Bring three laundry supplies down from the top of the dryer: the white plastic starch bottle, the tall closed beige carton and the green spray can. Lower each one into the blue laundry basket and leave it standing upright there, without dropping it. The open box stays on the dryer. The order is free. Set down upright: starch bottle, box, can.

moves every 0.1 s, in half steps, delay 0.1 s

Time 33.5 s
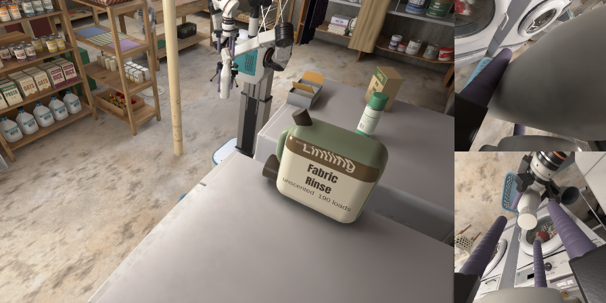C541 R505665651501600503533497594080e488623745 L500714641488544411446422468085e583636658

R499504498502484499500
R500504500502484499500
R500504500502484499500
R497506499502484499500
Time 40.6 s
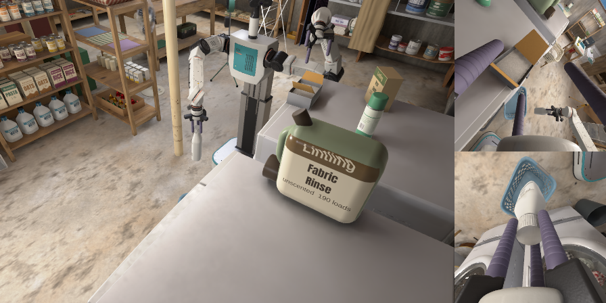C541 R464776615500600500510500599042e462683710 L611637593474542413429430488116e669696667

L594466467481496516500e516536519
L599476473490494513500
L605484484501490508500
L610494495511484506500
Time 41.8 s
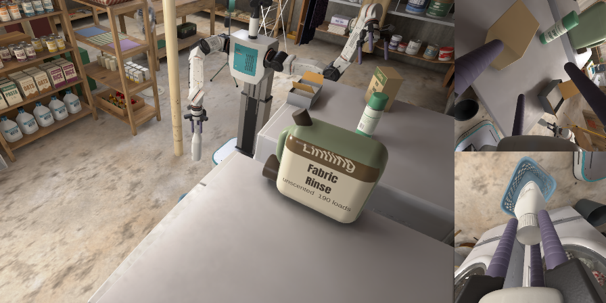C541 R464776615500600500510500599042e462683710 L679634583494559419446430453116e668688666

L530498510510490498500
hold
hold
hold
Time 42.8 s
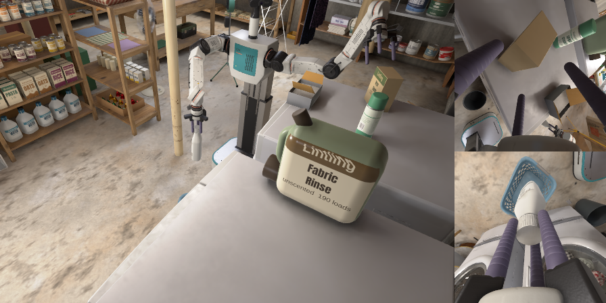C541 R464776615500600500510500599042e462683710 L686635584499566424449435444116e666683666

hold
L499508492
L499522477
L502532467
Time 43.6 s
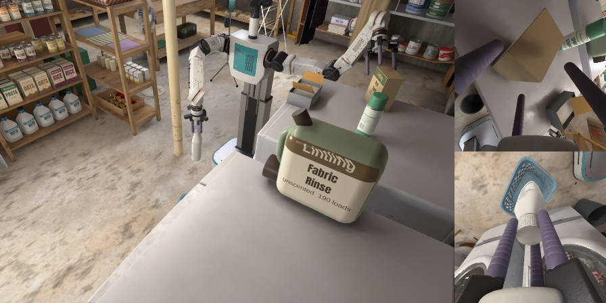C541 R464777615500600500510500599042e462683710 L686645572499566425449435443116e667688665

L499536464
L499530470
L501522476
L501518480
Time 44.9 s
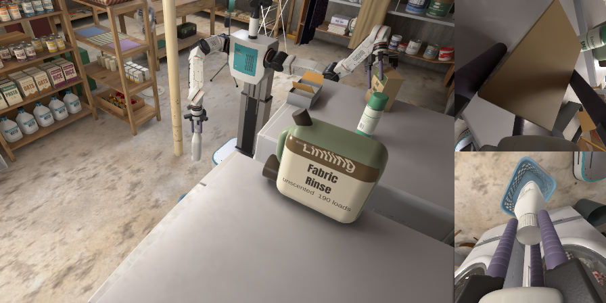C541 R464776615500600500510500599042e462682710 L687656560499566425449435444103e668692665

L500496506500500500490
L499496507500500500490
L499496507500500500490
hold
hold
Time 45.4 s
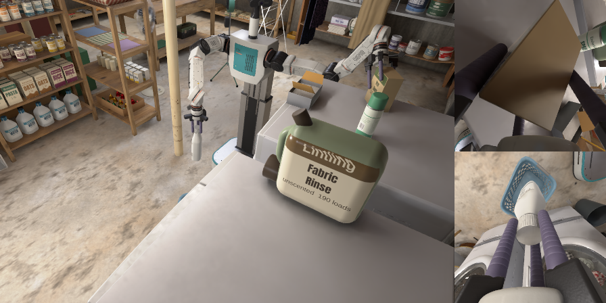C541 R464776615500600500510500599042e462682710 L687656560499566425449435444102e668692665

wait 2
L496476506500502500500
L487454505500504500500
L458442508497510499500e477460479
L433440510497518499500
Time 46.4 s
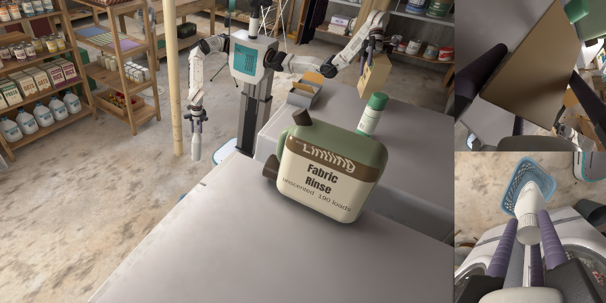C541 R464776615500600500510500599042e462682710 L666639560484566427439435455102e660679660

L406454512498518501500
L399456512500514500500
L396460514500512500500
L395464516498510501500
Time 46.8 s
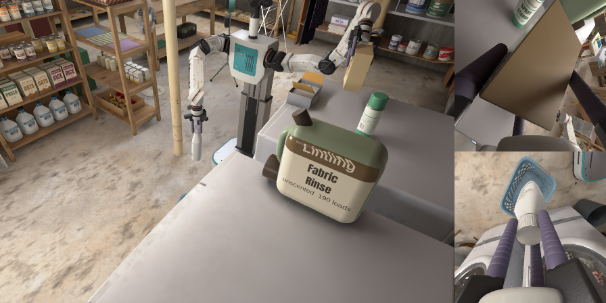C541 R464776615500600500510500599042e462682710 L644630561475566429434435463102e655672658

L396466516498508501500e472484483
L396466516500508500500
L394466514500508500500
L396466514498508501500
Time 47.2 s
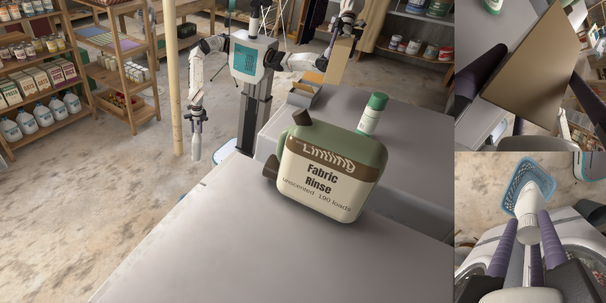C541 R464776615500600500510500599042e462682710 L621624563470566431432435467102e649667655

L396468516498508501500
L396468516498508501500e453474484
L396474514500506500500
L392484511
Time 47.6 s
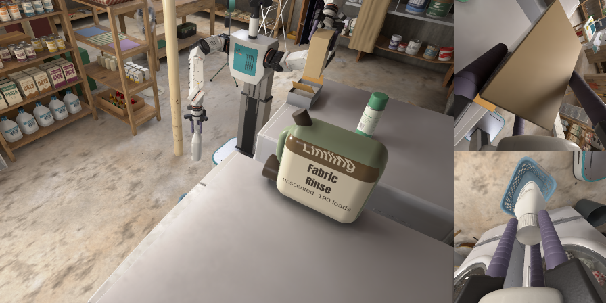C541 R464776615500600500510500599042e462682710 L598618565466566433430435471102e641661653

L393492508
L395504506
L397514502498498501500e461502479
L400522499498494501500e459506478
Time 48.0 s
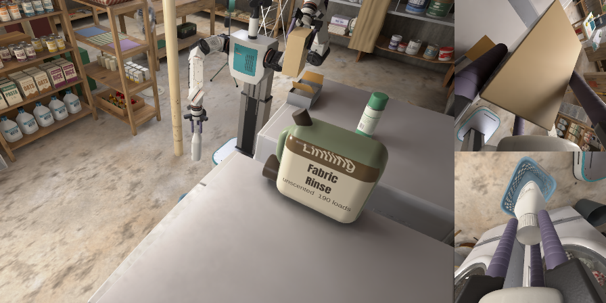C541 R464776615500600500510500599042e462682710 L574618565466566433430435471102e632656651

L404534497498492501500
L404540497498490501500
L408544496500490500500
L410546497499490498500
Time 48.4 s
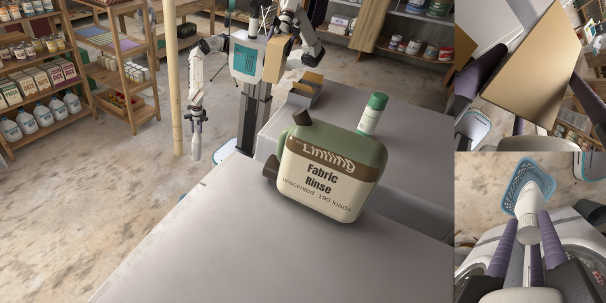C541 R464776615500600500510500599042e462682710 L552627562471566431432435466102e625657647

L414552496497492499500e457514478
L415554493498492501500e454518477
L416558490500494500500
L417560492500494500500
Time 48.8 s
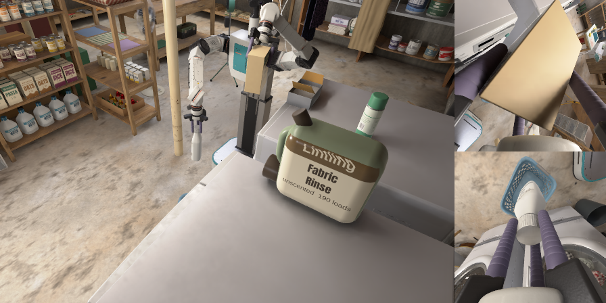C541 R464776615500600500510500599042e462682710 L532640559476566429434435462102e616659643

L420564493498494501500
L423564492498496501500e450522483
L425564491498496501500e446524483
L425568491e441522483
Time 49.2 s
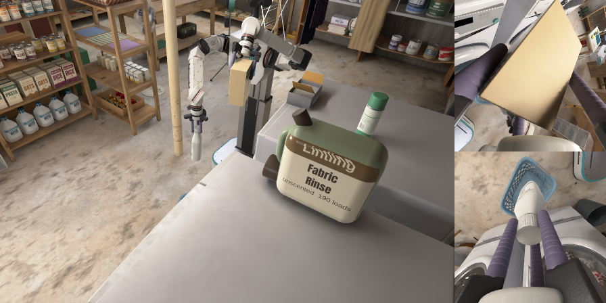C541 R464776615500600500510500599042e462682710 L515655556479566428436435459102e607661640

L425568491500496500500
L425566491500496500500
L430560491
L439552494498498501500e439526492
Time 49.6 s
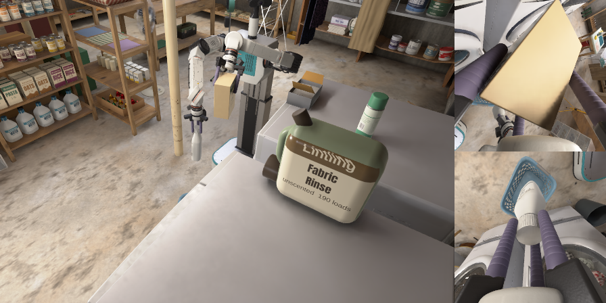C541 R464777615500600500510500599042e462682710 L497671552481566428437435457102e595665638

L456538498e453522495
L472524500497498499500e463512500
L488506503
hold
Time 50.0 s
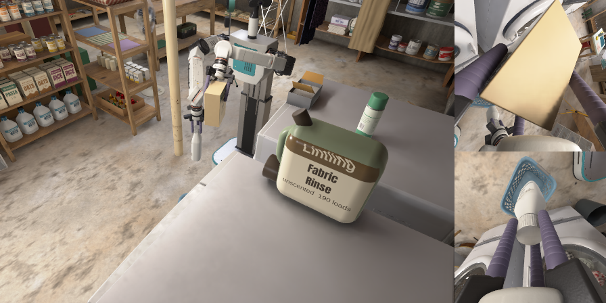C541 R464777615500600500510500599042e462682710 L488680550482566427438435456102e586668637

hold
hold
hold
hold
hold
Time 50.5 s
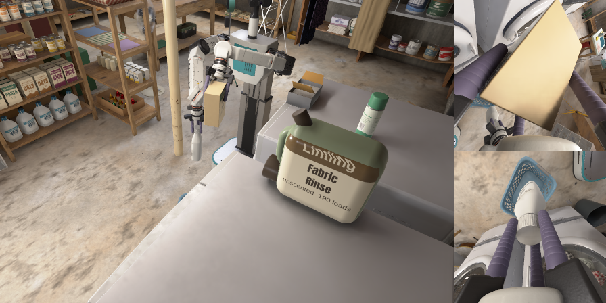C541 R464776615500600500510500599042e462682710 L488680550482566427438435457102e585668637

Le492484507
Le494470513
Le495470515
Le491474514
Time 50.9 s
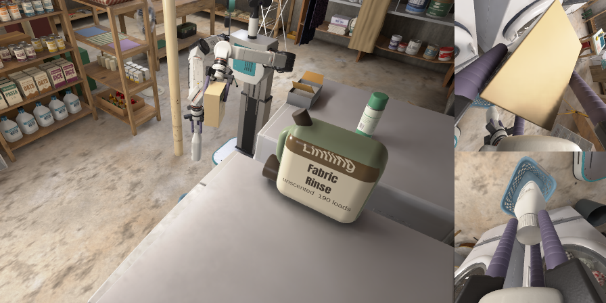C541 R464776615500600500510500599042e462682710 L488680550482566427438435457102e586665638

Le489474515
Le489474515
Le487474516
Le487474516
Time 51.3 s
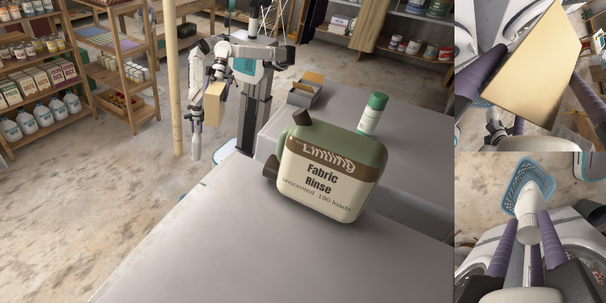C541 R464776615500600500510500599042e462682710 L488680550482566427438435457102e586658642

Le485476517
Le483476517
Le481478518
Le480478519
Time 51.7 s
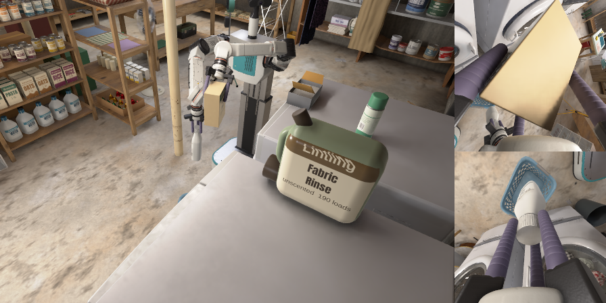C541 R464776615500600500510500599042e462682710 L488680550482566427438435457102e586651646

Le477480518
Le477480518
Le477482518
Le475484519
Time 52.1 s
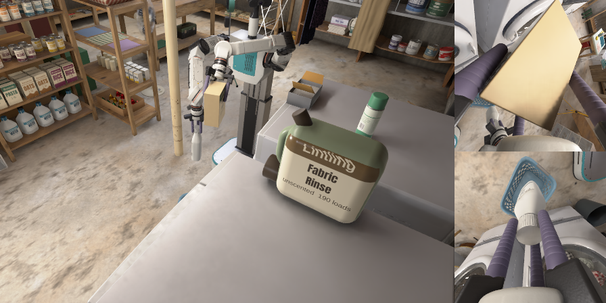C541 R464776615500600500510500599042e462682710 L488680550482566427438435457102e584645651

Le473484519
Le473486519
Le473488517
hold
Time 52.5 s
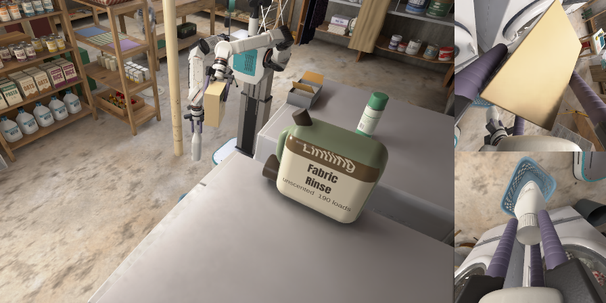C541 R464777615500600500510500599042e462682710 L488680550482566427438435457102e581639656

hold
hold
hold
R500494506
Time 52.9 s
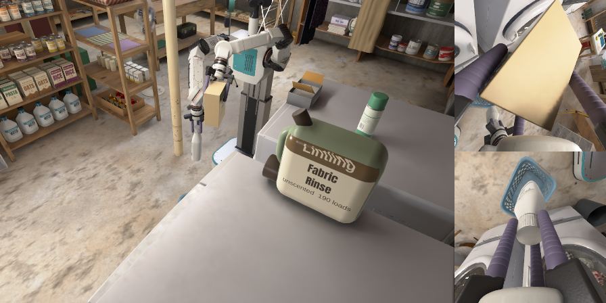C541 R464776615500600500510500599042e462682710 L488680550482566427438435456102e579638657

R499500507e509518494 L500500506e488514496
R499508507e509526494 L500510506e488524496
R500514506e507534495 L500518506e488532496
R501520504e507542495 L500524506e490540496
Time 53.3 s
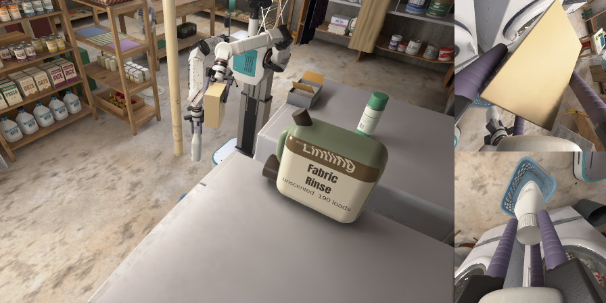C541 R464779615500600500510500599042e462684710 L488683551482566427438435456102e579639658

R500528504e507548495 L500530506e490546496
R500534506e507552495 L500536506e489550494
R500540506e504556494 L500542506e491550493
R500540506e504558494 L500544506e491548493
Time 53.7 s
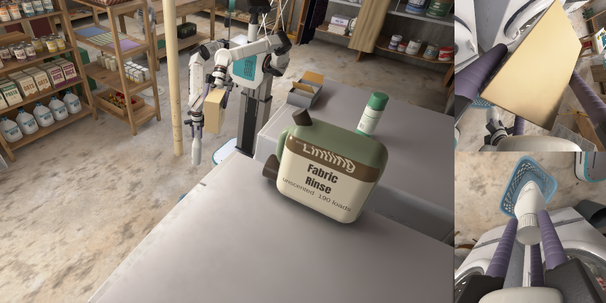C541 R464788615500600500510500599042e463691710 L488691551482566427438435456102e579647658

R500536504e506554493 L501540504e490548496
R500532504e507552495 L500534506e490548496
R500530506e507550495 L500532506e490548496
R500530506e507550495 L500534506e491548495
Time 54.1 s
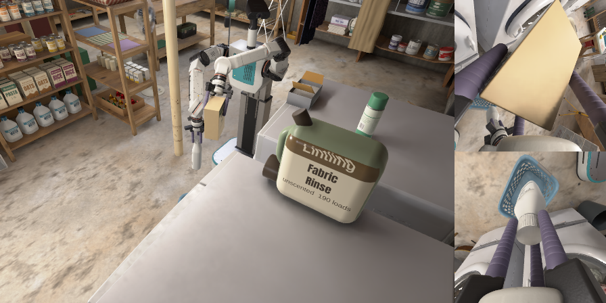C541 R464798615500600500510500599042e462701710 L488701550482566427438435456102e579656658

R500528504e507550495 L500532506e491548493
R500528504e505548496 L500530506e490546496
R500532506e505550496 L502532506e490546496
R500532506e505550496 L500534506e491548495
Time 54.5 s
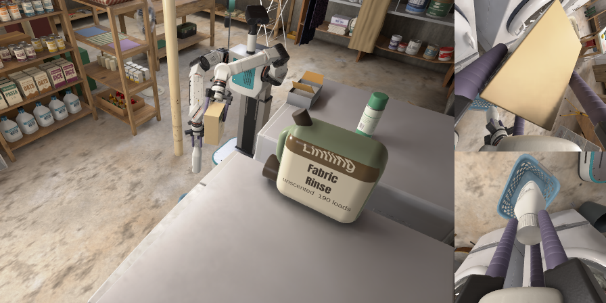C541 R464806615500600500510500599042e463710709 L488710551482566427438435456102e579665658

R500530506e507550495 L500532504e491548493
R500528504e507548495 L500532504e490546496
R500530504e507548495 L500532506e490546496
R500530504e507550495 L500532506e491546495
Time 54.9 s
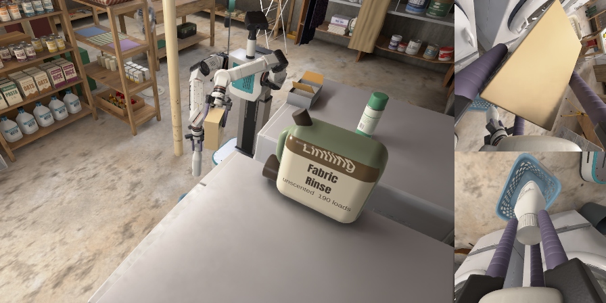C541 R464815615500600500510500599042e462718709 L488719550482566427438435456102e579673658

R500528504e505548496 L502532506e491546495
R502530506e505548496 L502532506e491546495
R502530506e505548496 L500532506e491546495
R500528504e505548496 L500532504e490546496
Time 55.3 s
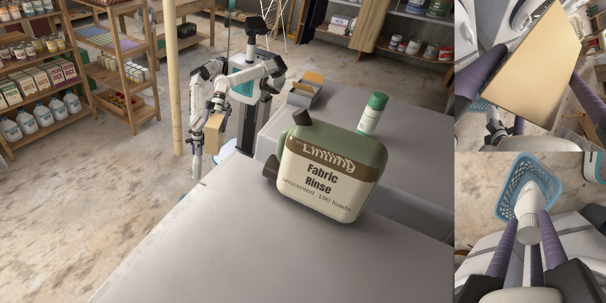C541 R464823615500600500510500599042e463727709 L488727551482566427438435457102e579682658

R500528504e505548496 L500532504e490546496
R500530504e505548496 L500532506e491546495
R500530504e507546495 L500532506e491546495
R500528504e507546495 L502530506e491546495
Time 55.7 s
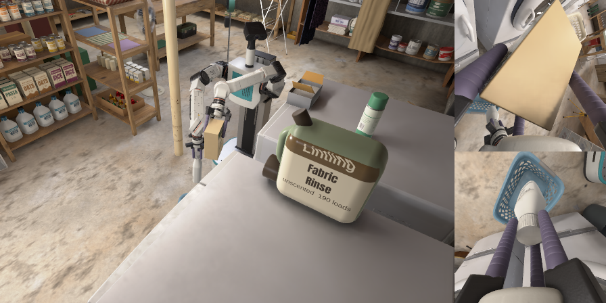C541 R464832615500600500510500599042e462735709 L488735551482566427438435456102e579690658

R500528504e505548496 L500532504e491546495
R500528506e505546496 L500532504e490546496
R500530506e505546496 L500532504e490546497
R500532504e505550496 L500534506e492546497
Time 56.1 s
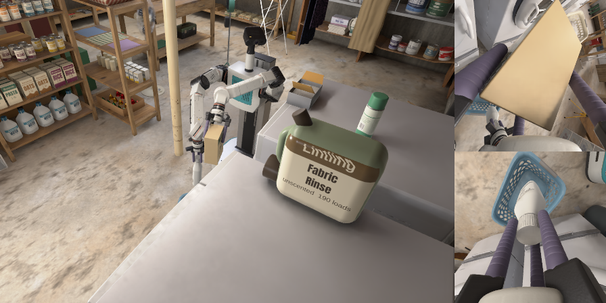C541 R464840615500600500510500599042e463744709 L488744550482566427438435456102e579699657

R500532504e505550496 L502534506e493546494
R501530504e505548496 L501534504e491546495
R501528504e505548496 L500532504e491546495
R500528504e505546496 L500530506e492546497
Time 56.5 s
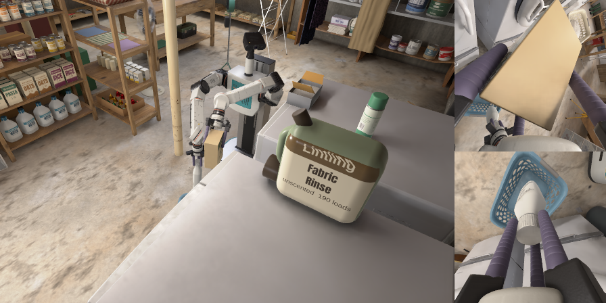C541 R464849615500600500510500599042e463752709 L488752550482566427438435456102e579707657

R500532504e505548496 L500532506e492546497
R500532504e505548496 L500534506e491546495
R501526504e505546496 L501530504e491546495
R500518504e506540498 L501522504e490546497
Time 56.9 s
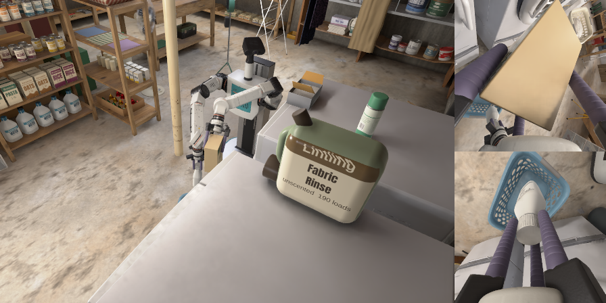C541 R464857615500600500510500599042e463761709 L488761551482566427438435456102e579716657

R500510504e506532498 L500514504e490538497
R500504504e503524497 L500506506e491524495
Le491512495
hold
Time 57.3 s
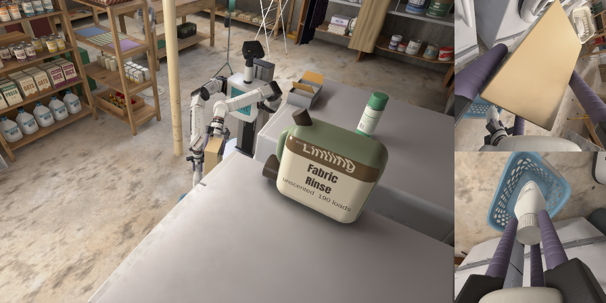C541 R464861615500600500510500599042e463766710 L488764551482566427438435456102e579722658

hold
hold
R501498504 L500500504
R501504504e505520496 L500506504e491518495
R500512504e505528496 L501514504e491528495
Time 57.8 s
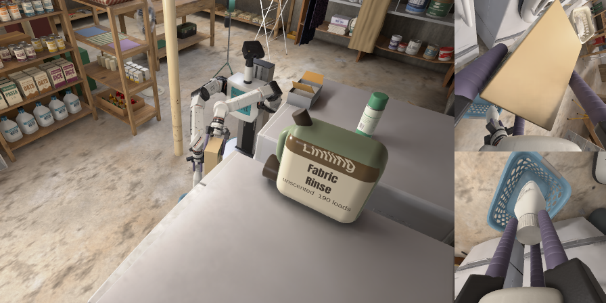C541 R464861615500600500510500599042e463767710 L488765551482566427438435456102e579722658

R500518504e505534496 L501520504e492534497
R500524504e505540496 L500526504498500501500e492540497
R501530504e505548496 L500532506e492546497
R500538504e505554496 L501540504e491550495
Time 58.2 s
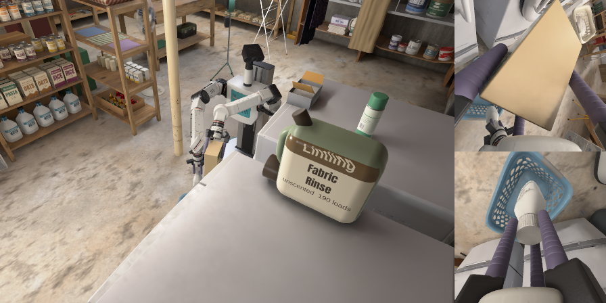C541 R464868615500600500510500599042e463772710 L488772551482566427438435457102e579728658

R499542503e504556494 L501546504e491550495
R500546504e504558494 L500548504e493550494
R501538504e505554496 L500540504e491548495
R501532504e505548496 L500534506e491548495
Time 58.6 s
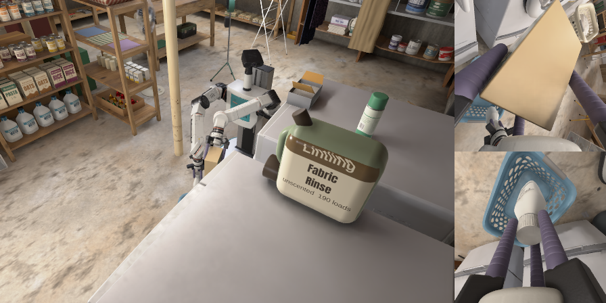C541 R464879615500600500510500599042e463783709 L488783550482566427438435457102e579738658

R500532504e503550497 L500536506e491548495
R500536504e503552497 L500538504e491548495
R499532503e505548496 L500536504e491548495
R501532502e505548496 L501534504e491548495
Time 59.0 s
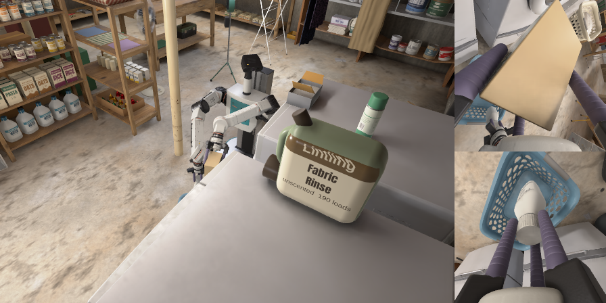C541 R464889615500600500510500599042e463792709 L488792551482566427438435457102e579747657

R501530504e503548497 L501532504e492548497
R500534504e503548497 L500536504e491548495
R499532503e503548497 L500536504e491546495
R500530504e505546496 L501534504e492546497
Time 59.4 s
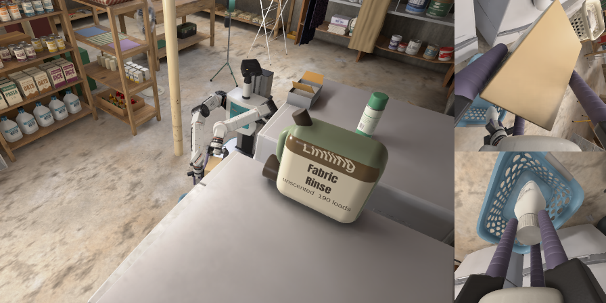C541 R464897615500600500510500599042e463801709 L488801551482566427438435457102e579756657

R501532504e505548496 L501536504e492548497
R501532502e503550497 L500534504e491548495
R499532503e503548497 L500534504e491546495
R500534504e503548497 L501536504e494546496
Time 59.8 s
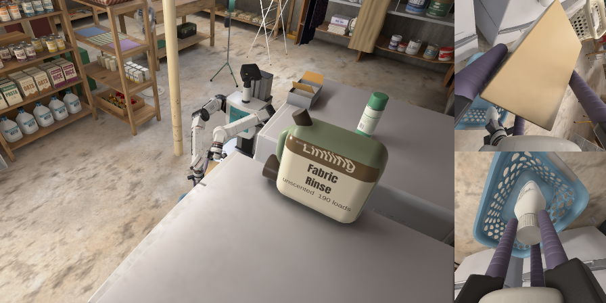C541 R464906615500600500510500599042e463811709 L488810551482566427438435457102e579765657

R500532504e503548497 L501536504e494546496
R501530504e505546496 L500532504e492546497
R501530502e505546496 L500532504e492546497
R501534502e505548496 L500536504e492546497
